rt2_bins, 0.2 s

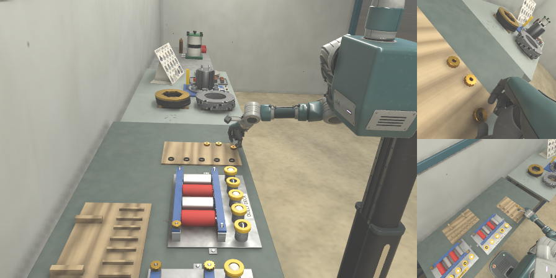R 297 -556 27, 0 0 -100, 33 -94 0, 21, tips 17 21 107, 17 72 108, 6 44 74, -10 40 66, -21 39 59. Base. Camera 495 815 693, -5 -91 -42, -100 3 5

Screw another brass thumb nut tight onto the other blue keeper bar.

0 129 128 118 128 128 128 215 129 132 128 129 124 128 128 128 128 128 128 128 128 128 128 128 128 128
